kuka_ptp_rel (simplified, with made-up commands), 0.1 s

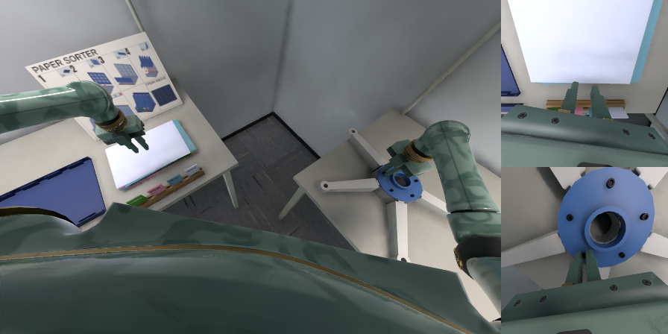R joints 30 38 -16 77 81 -118 109, 473 -427 64, -1 0 -100, -91 -42 0, 8. L joints 68 82 -87 107 102 -81 -98, 366 454 128, 0 0 -100, 53 -85 0, 24. Torso joints 379. Base. Camera 114 12 616, 45 9 -89, 19 -98 0

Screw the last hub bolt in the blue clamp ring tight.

R: PTP_REL {A1 -0.13, A2 0.04, A3 0.12, A4 0.10, A5 -0.13, A6 0.24, A7 0.07}
R: GRIP(24.3)
